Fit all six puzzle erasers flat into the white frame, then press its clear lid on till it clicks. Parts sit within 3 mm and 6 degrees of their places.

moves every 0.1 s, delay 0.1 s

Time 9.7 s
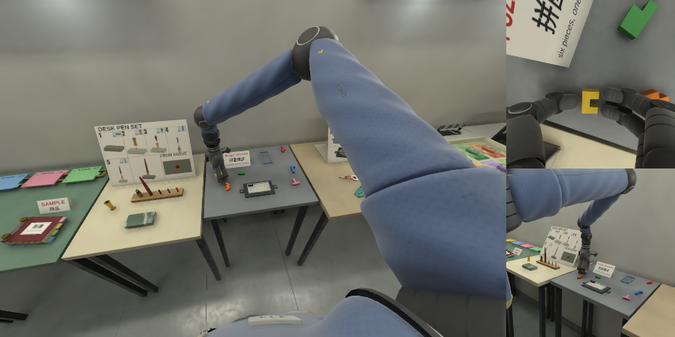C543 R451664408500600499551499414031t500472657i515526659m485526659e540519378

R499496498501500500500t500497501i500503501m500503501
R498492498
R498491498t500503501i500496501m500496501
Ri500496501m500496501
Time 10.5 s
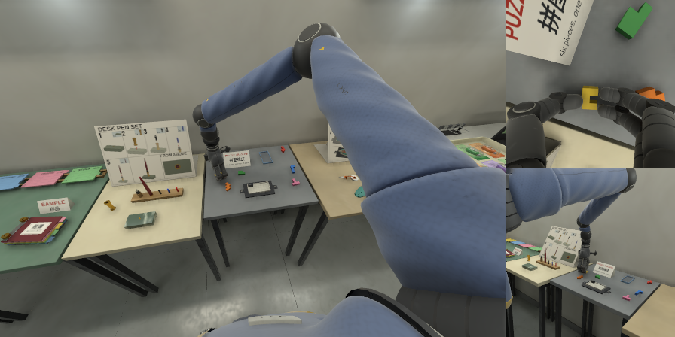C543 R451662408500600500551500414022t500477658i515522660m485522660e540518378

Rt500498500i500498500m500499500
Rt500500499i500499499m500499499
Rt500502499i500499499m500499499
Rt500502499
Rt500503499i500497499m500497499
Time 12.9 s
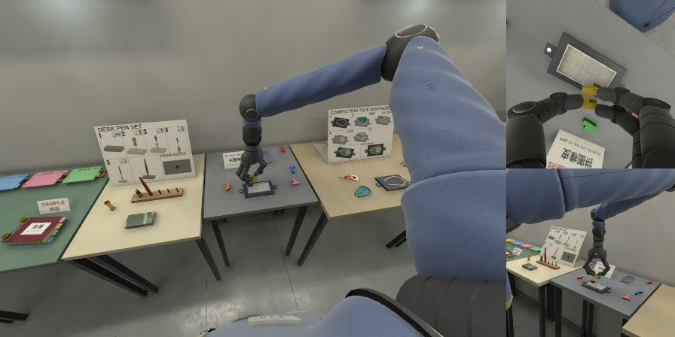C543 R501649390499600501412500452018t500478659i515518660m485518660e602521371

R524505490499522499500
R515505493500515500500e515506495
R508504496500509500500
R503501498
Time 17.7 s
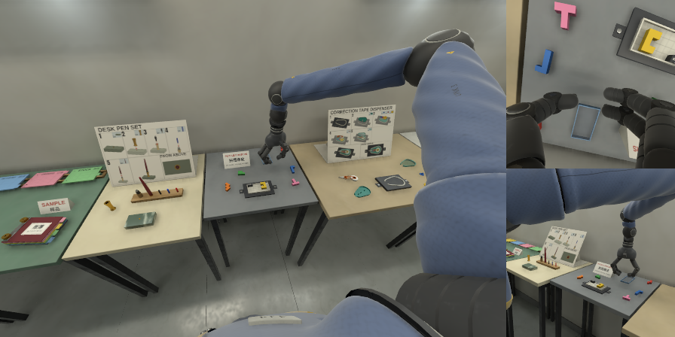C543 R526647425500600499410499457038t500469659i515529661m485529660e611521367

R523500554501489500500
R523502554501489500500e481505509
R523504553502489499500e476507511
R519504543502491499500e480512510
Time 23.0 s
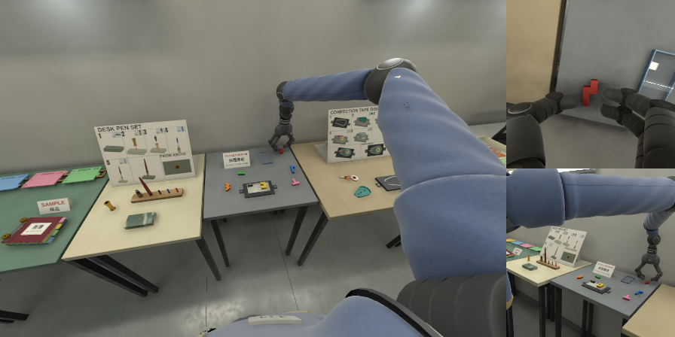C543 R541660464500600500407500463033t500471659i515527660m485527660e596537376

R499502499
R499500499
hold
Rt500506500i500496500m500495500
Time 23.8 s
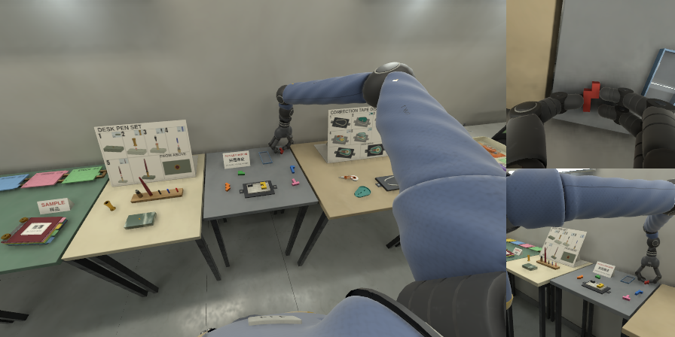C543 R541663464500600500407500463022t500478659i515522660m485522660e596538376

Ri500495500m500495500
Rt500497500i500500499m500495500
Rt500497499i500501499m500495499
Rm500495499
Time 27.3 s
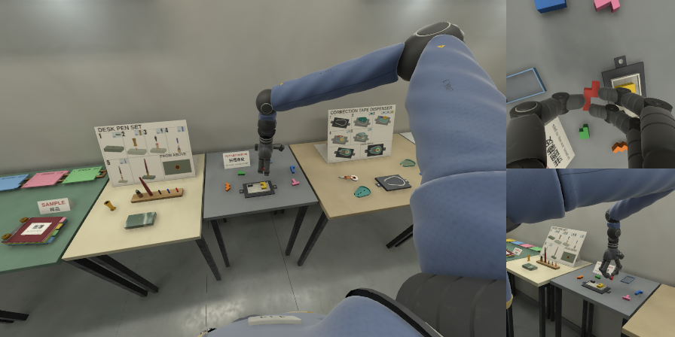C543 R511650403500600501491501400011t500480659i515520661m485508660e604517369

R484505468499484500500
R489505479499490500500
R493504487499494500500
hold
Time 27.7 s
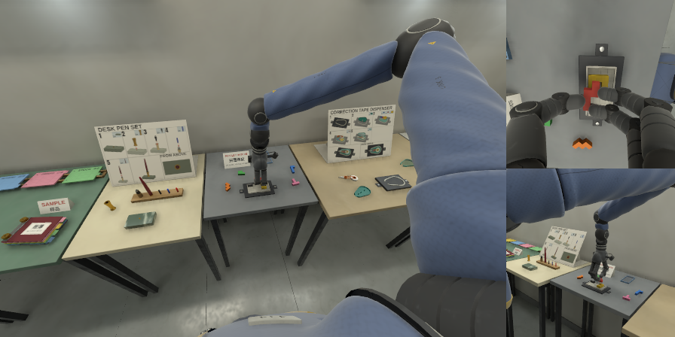C543 R504652389500600501516501401011t500480659i515520661m485508660e599516371

R499500498
hold
hold
hold
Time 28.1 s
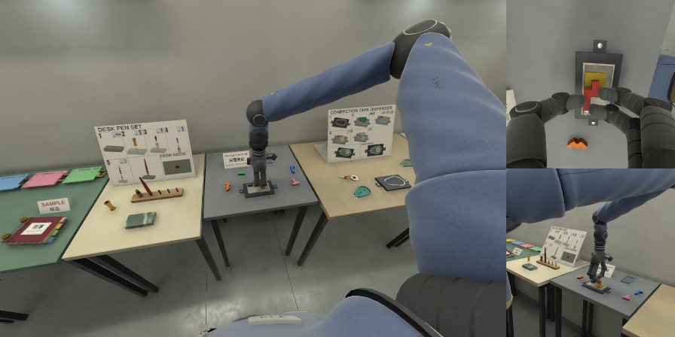C543 R504653388500600500518500402011t500480659i515520661m485508660e599517371

R498500499
R498503498
R497504498
R498504499
R499504499
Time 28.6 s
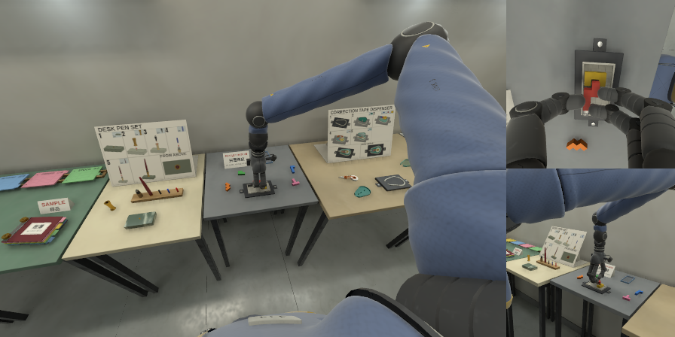C543 R503655388500600500518500402011t500480659i515520661m485508660e598518372

R500504499
R499503499
R499504499
R499497499
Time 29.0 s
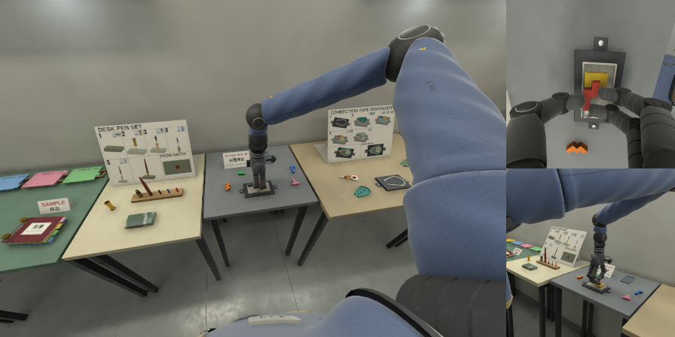C543 R503656388500600500518500402011t500480659i515520661m485508660e597519372

hold
Ri500494497m500497499
hold
hold
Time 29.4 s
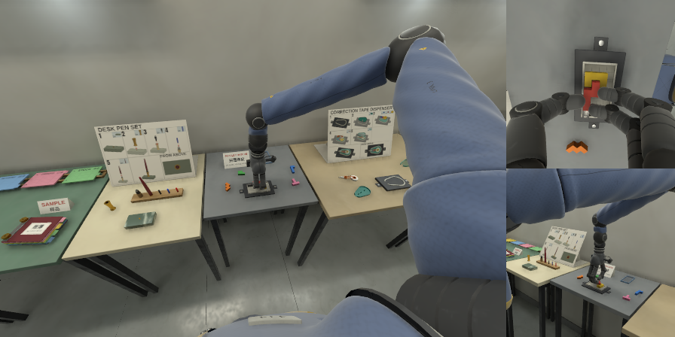C543 R503656388500600500518500402011t500480659i515520661m485508660e598519372

hold
R499499498
hold
R500500498
R500500499
R500500500
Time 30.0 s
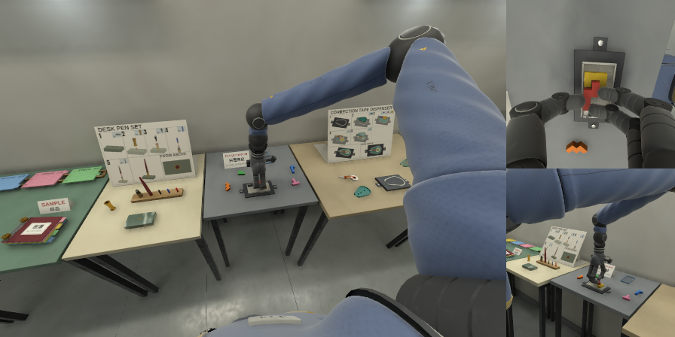C543 R503656388500600500518500402011t500480659i515520661m485508660e598519372

R499499501
R498499499
R497499498
R498499498
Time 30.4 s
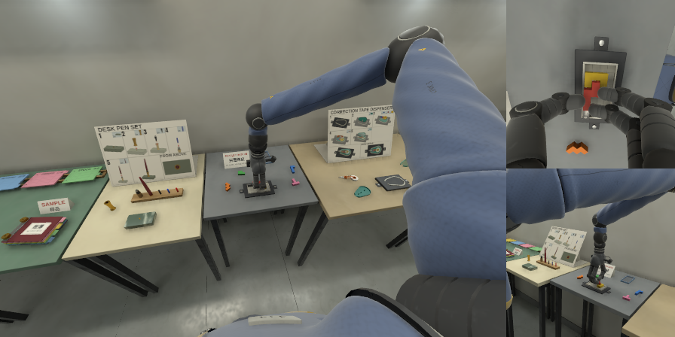C543 R503657388500600500518500402011t500480659i515520661m485508660e597519372

R499500498
hold
R500499499
hold
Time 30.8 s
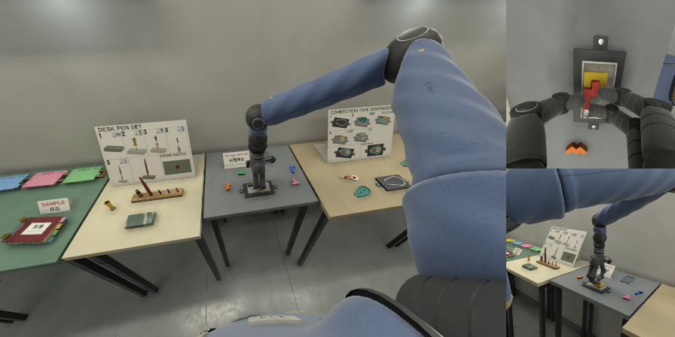C543 R503657388500600500518500402011t500480659i515520661m485508660e597520372

R500500500
R499502499
R499504499
R499504499
R500504499
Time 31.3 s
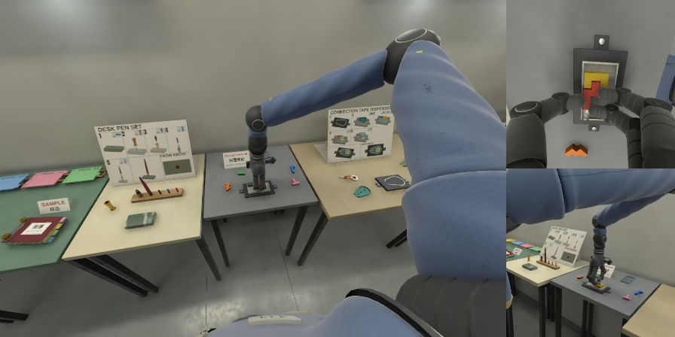C543 R503658388500600500518500402011t500480659i515520660m485508660e597521373

R500505499
R499498499
hold
hold
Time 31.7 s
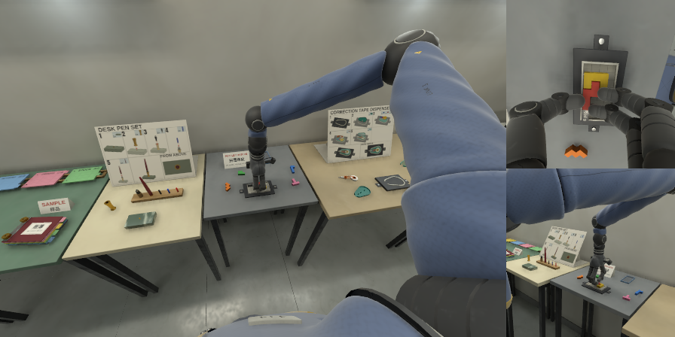C543 R503658388501600500518500402011t500480659i515520660m485507660e597521373

R500499499
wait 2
Rt500505497i500496499m500498499
Rt500501499i500499500m500499500
Rt500499500i500501500m500501500
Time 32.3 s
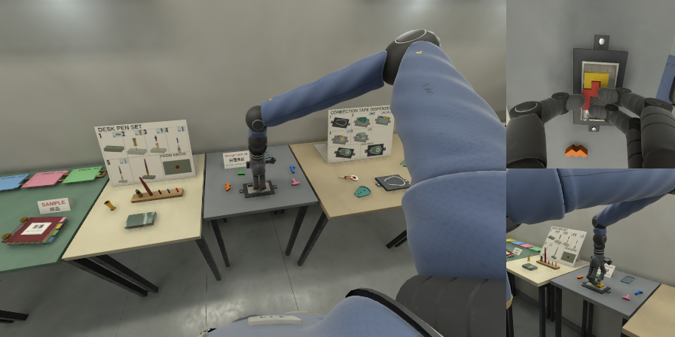C543 R503658388500600500518500402011t500480659i515520660m485507660e597521373

R499498499t500497500i500503500m500503500
Rt500496500i500504500m500504500
Rt500498500
R500499499t500501500i500500501m500510500
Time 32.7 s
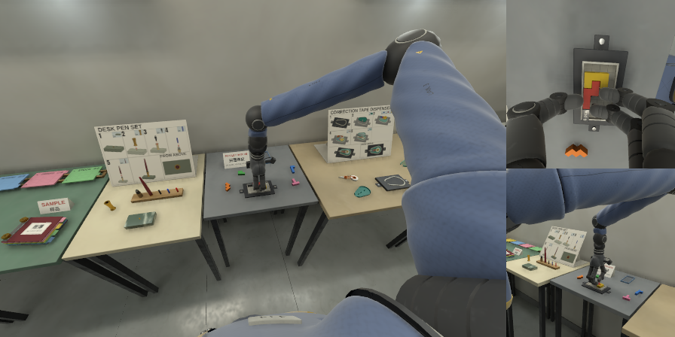C543 R503658388500600500518500402017t500477659i515522660m485510661e597521373

Ri500498500
Ri500497500
R499499499
hold
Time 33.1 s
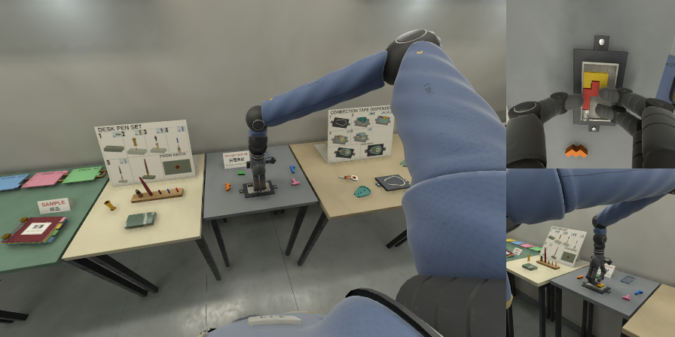C543 R503658388500600500518500402019t500478659i515521659m485519661e597521373

Ri500499501
hold
R499497499t500495500i500505501m500505500
R498491500501502500500t500487500i500516501m500514500
R497485502501506500500i500515500
R493480506500514500500t500492499i500509499
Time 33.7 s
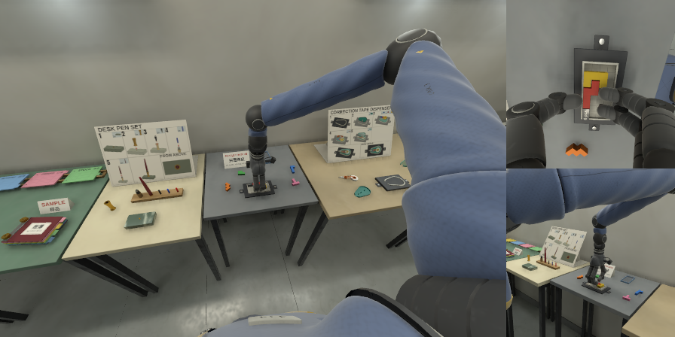C543 R503656388500600500516500401035t500470660i515529661m485527661e598519372

R488479511500523500500
R483482515500531500500e489498503
R482486519500538500500e486502505
R480491519500540500500e483508507
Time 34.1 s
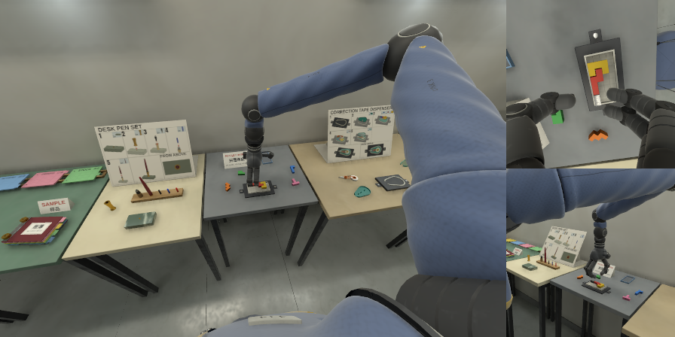C543 R498649394500600500479500402046t500465658i515534660m485533661e594518373

R480495520500541500500e482512508
R480498520501541500500e482514508
R480499519501540500500e483512507
R480502519501541500500e481516508
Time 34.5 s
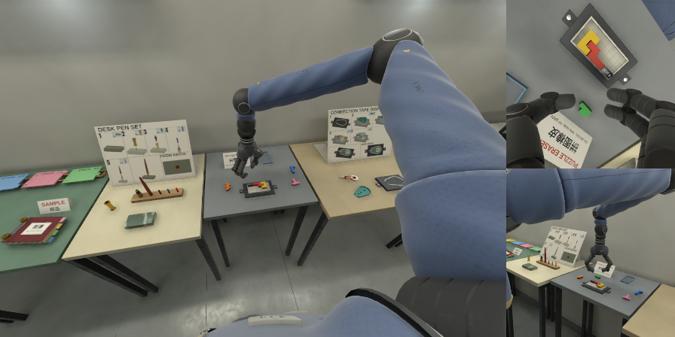C543 R490647402500600500432500426046t500465658i515534660m485533661e588521375

R481503519501540500500e481518508
R484505516501533500500e485514506
R488506511501525500500i500499500e484505504
R492505507501516500500e488499502
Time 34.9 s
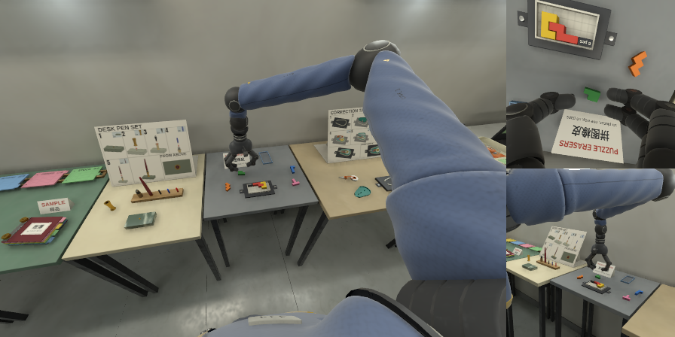C543 R482650410500600500403500478046t500465658i515534660m485533661e579527378

R495503504501509500500e491497501
R498501501500504501500e496498500
Re499500500
R500499499
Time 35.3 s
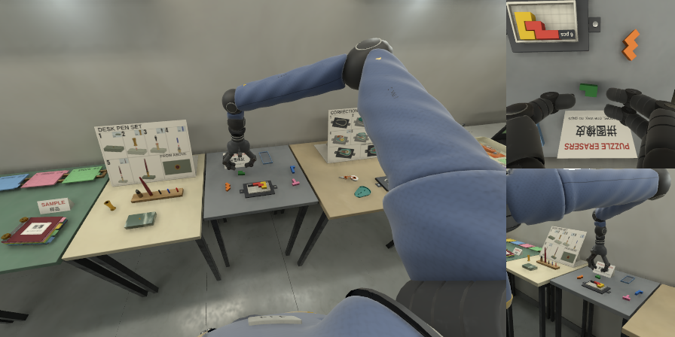C543 R480651412500600500400500490046t500465658i515533660m485533661e576525379

hold
R499501499
R500508501500502500500
R501517502500504500500
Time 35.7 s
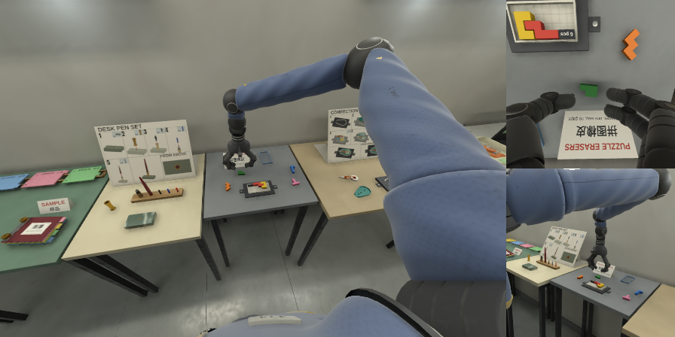C543 R481652412500600500400500490046t500465658i515533660m485533661e577526379

R501522501
R500521500
R500514499
R500508499
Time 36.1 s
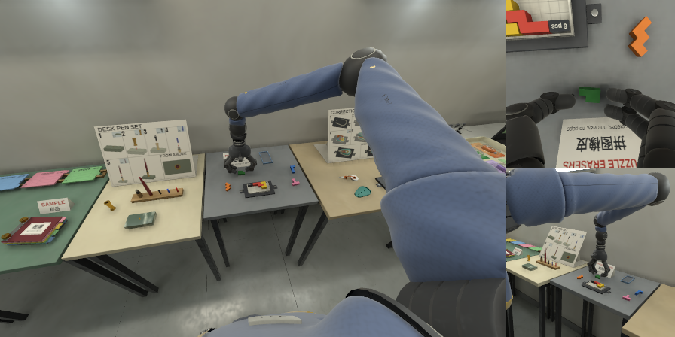C543 R481660413500600499400500494046t500465658i515533660m485533661e576531380

R500503499
hold
Rt500499500m500498499
Rt500504500i500495500m500494499
hold
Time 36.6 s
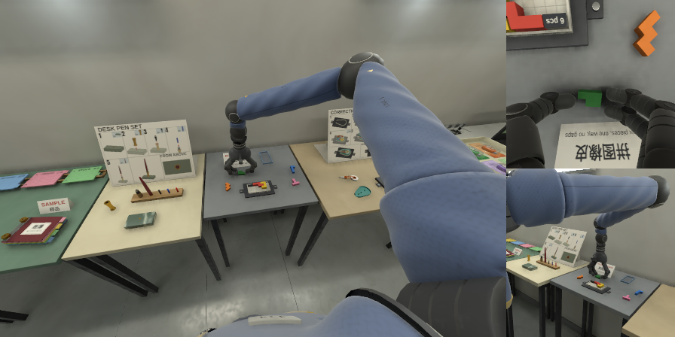C543 R481663413500600500400499494046t500465658i515533660m485533660e576533380

Rt500503500m500495500
Rt500505500i500496500m500495500
Ri500496500m500495500
Rt500504500i500496500m500495500
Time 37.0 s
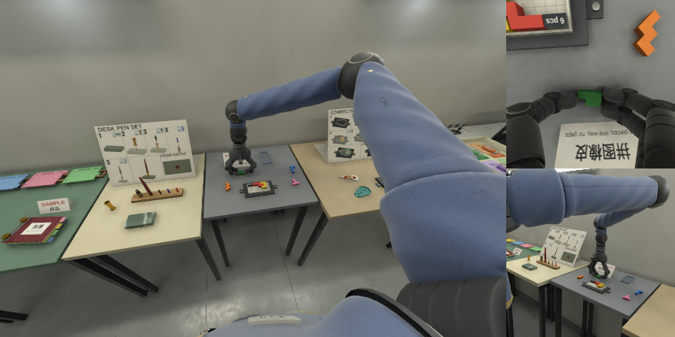C543 R481663413499600500400499494036t500469659i515528660m485527660e576533380

Rt500499500i500500501m500499500
Rt500501499i500499500m500499499
Rt500502498i500499499m500498498
Rm500498499
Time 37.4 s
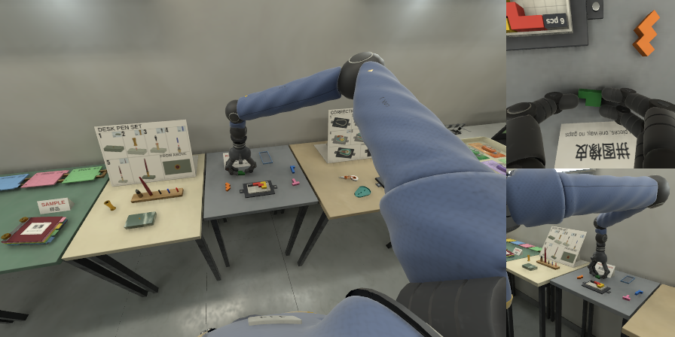C543 R481663413500600500400499494032t500471658i515526660m485524660e576533380

Rt500503499i500497499m500497499
Rm500498500
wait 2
R500493498501501499500
R500485496501503499500
R502477492500509500500t500504499i500497499m500497499e507488497
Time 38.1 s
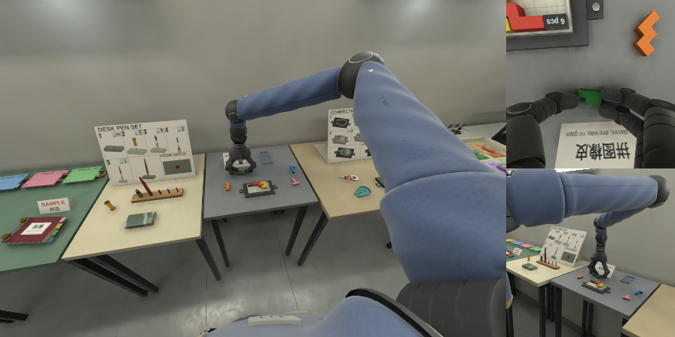C543 R481661413500600500400500495031t500471658i515525660m485524660e576531379

R505473487500516500500
R508474480500526500500
R510480475500533500500m500496499e517491495
R511487472500536500500t500505498i500496499e516486494
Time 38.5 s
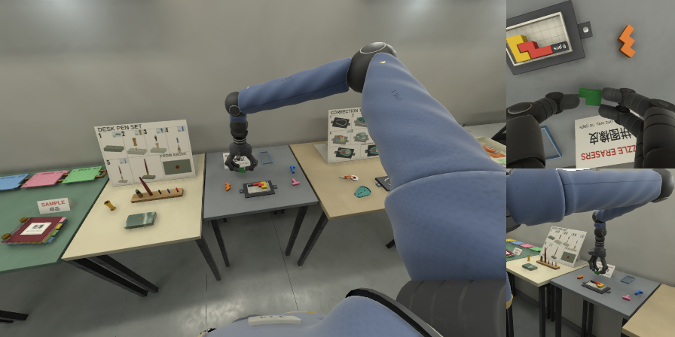C543 R484652408500600501402500517030t500472659i515525660m485524660e581528378

R511492471499537500500e515493495
R511496471499538500500t500506498i500495499m500495498e517506497
R511499472499537500500e518512498
R512502472499537500500e517513498
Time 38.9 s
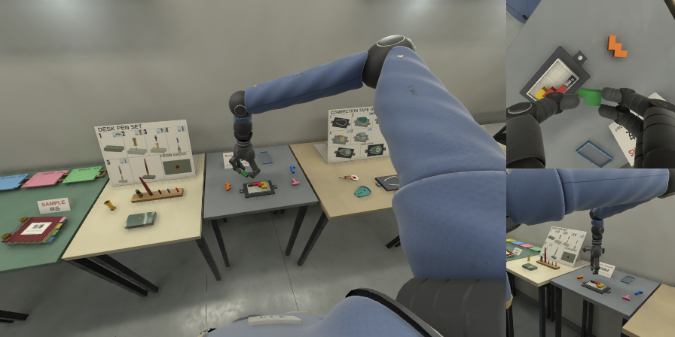C543 R488648397500600501424499565030t500472659i515525660m485524660e588525376

R512505472500536500500e517512497
R509505476500531500500
R507506481500524500500
R504505488499516500500
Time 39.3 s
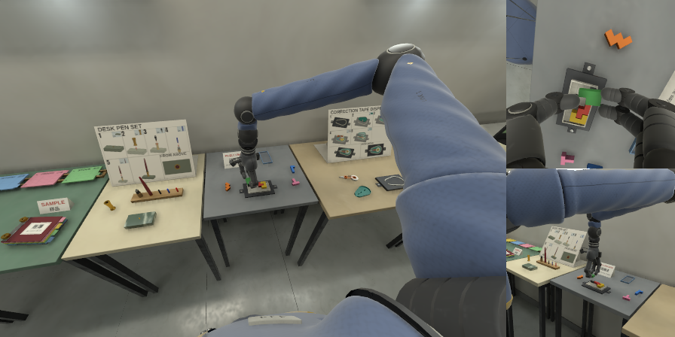C543 R493650386500600501466499594030t500472659i515525660m485524660e595528375

R502505492499509500500
R500502496t500505498i500496498
Rt500504498i500497498m500496499
hold
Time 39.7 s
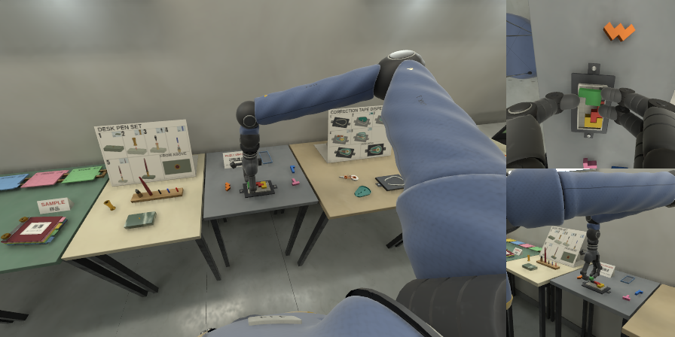C543 R495652382500600500481500598030t500472659i515525660m485524660e597531375

hold
R500500499
R501502499500498500500
R502504498500497500500
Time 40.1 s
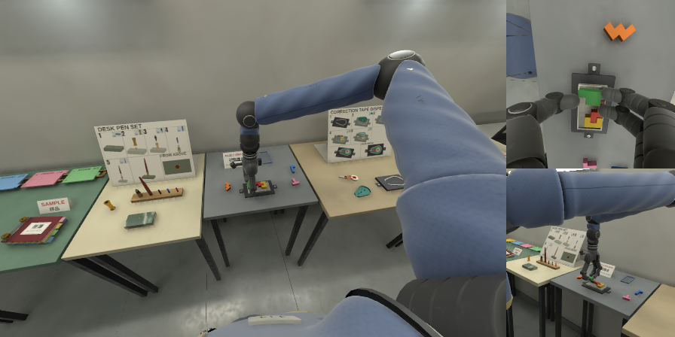C543 R495653382500600500481500598030t500472659i515525660m485524661e597532375

R502504498500497500500
R501504498
R500504498501499499500
R499505499
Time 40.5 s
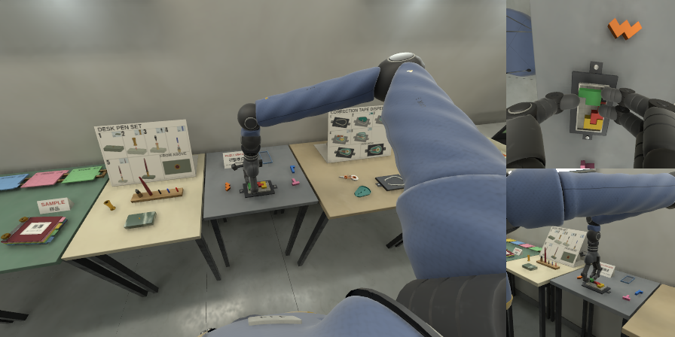C543 R496655382500600500478500597030t500472659i515525660m485524661e598533375

R499504500500500500500
R499503501
R500503500
R499504499e498502501
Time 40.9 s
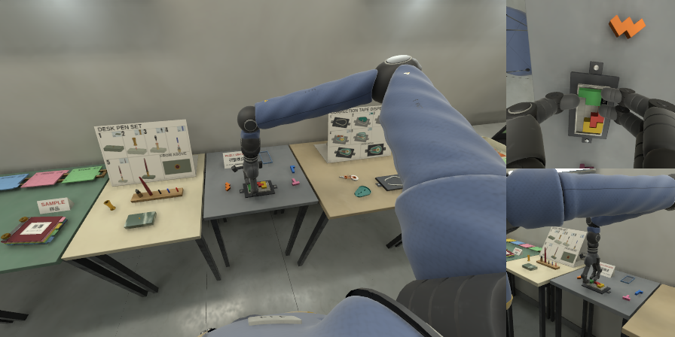C543 R496657382500600500477500597030t500471659i515525660m485523661e597535375

R499504499
R499498499t500505498
Ri500497500
hold
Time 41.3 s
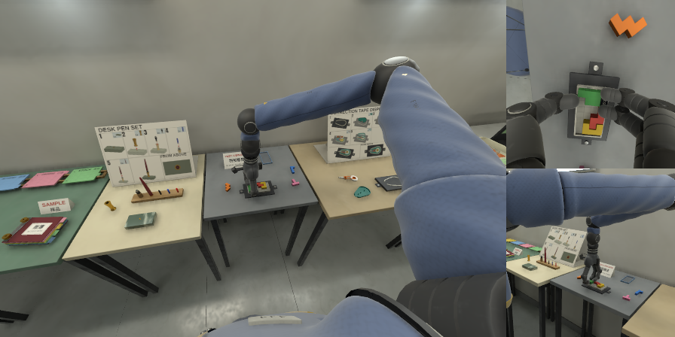C543 R496659383500600500477500597030t500471659i515524659m485523660e597535376

hold
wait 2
Rt500503499i500498499m500498499
Rt500501500i500499500m500499500
Rt500499500i500501500m500501500
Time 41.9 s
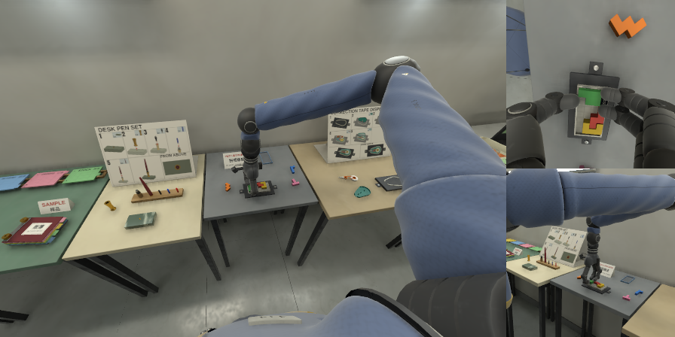C543 R496658382500600500477500597030t500471659i515524660m485523660e597535376

Rt500497500i500503500m500503500
Rt500496500i500504500m500504500
Rt500498500
Rt500499500m500503500
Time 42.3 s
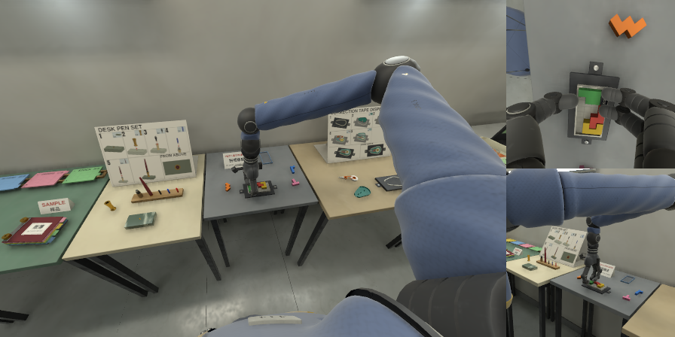C543 R496658382500600500477500597035t500469659i515526660m485525660e597535376

Ri500502500
Rm500502500
Rm500501500
Rm500500501
Rm500499500
hold
R499497499500499500500t500502499i500499500
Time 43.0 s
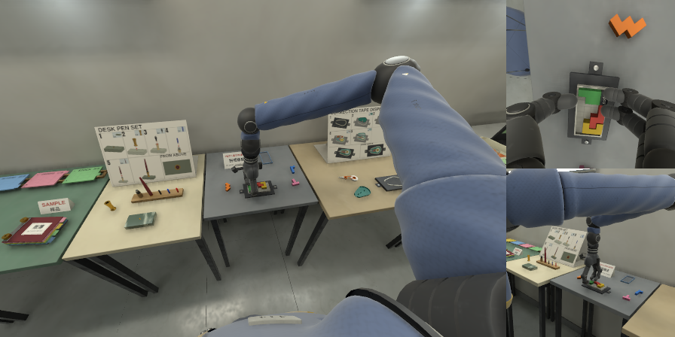C543 R496658383500600500477500597038t500468659i515529660m485528660e597535375

R498490499500498500500t500504498i500498499m500498499
R495484500500494500500t500506498i500496499m500497499
R489479500500485500500t500505499m500496499e490480499
R482480501500476500500t500499501i500500501m500500501e479469500
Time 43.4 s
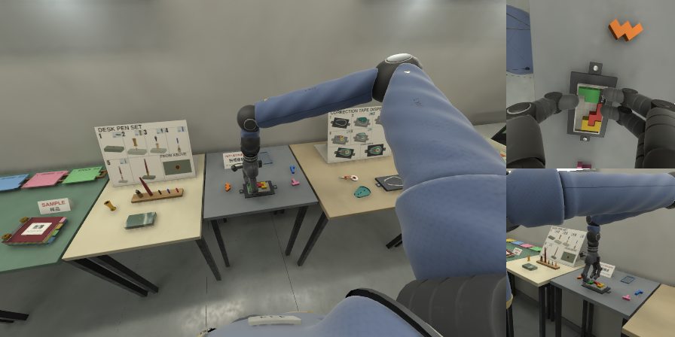C543 R495655383500600500473500596033t500471658i515527659m485526660e597533375

R476482502500468499500t500499501i500501501m500502501e474472502
R473486503500463499500i500501501e472483504
R473493503500462500500e474491504
R473496503500461500500e474492504
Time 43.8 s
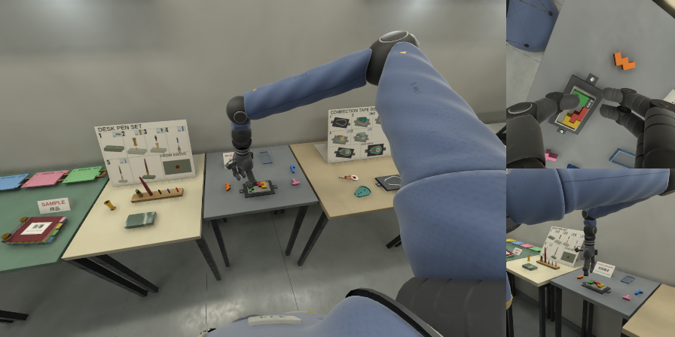C543 R486648384500600500435500576032t500472658i515527660m485526660e586521376

R473498503500461500500e472492503
R472500502500461500500e471493503
R473502503500461500500e472496503
R474503503500463500500e477504504
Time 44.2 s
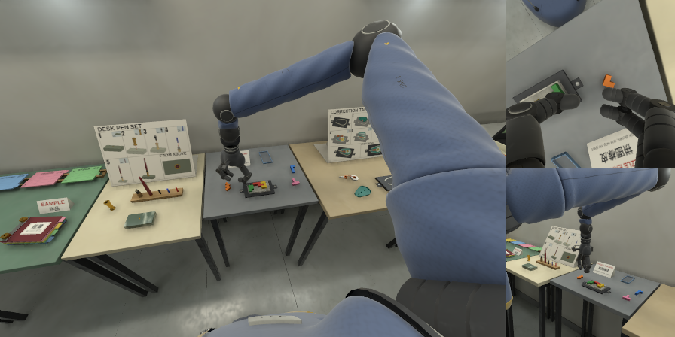C543 R475647385500600500404500529032t500472658i515527660m485527660e574517377

R479505502500470500500e482508504
R485505501500478500500
R490504500501486501500
R494504499501492501500
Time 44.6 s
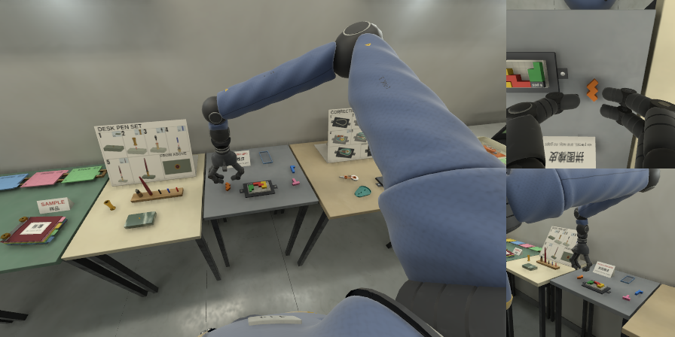C543 R466649386501600500401501484032t500472658i515527660m485527660e565518378

R497502499
R499500499500499500500
hold
hold
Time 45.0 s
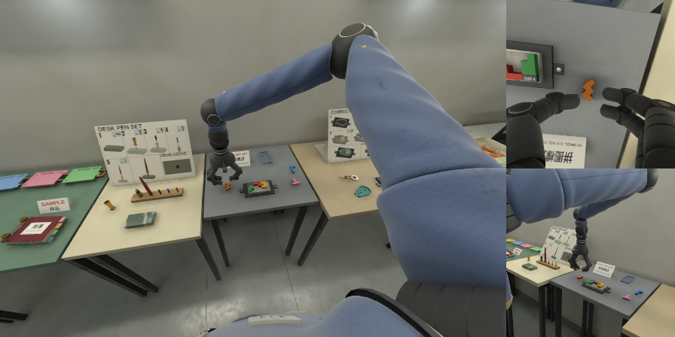C543 R465651386500600500403500477032t500472658i515527660m485527660e563518378

R500508501500504500500
R501517502500507500500
R501523501
R500521500501502500500e495513503
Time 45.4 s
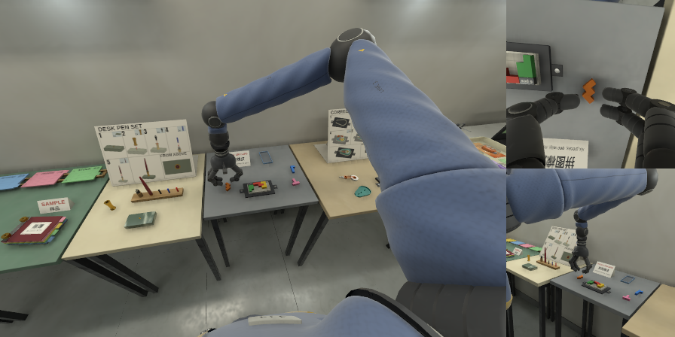C543 R465655387500600500402500482032t500472658i515527660m485527660e563522379

R500516499e495509502
R499508499e500509502
R500503499500500500500e500506501
Re501504501
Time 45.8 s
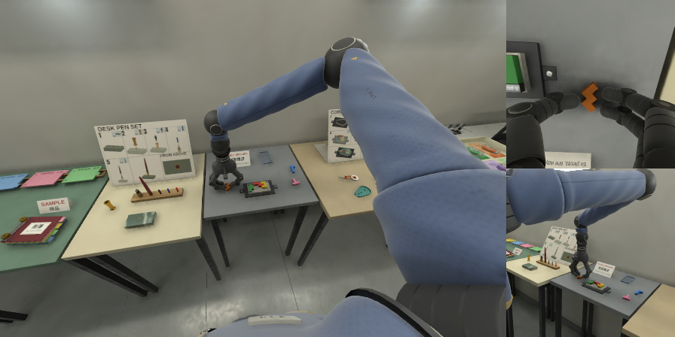C543 R465662387500600500401500484032t500472658i515527660m485527660e562526380

hold
Rt500505500i500496500m500496500
Ri500495500m500495500
Rt500505500i500495500m500495500
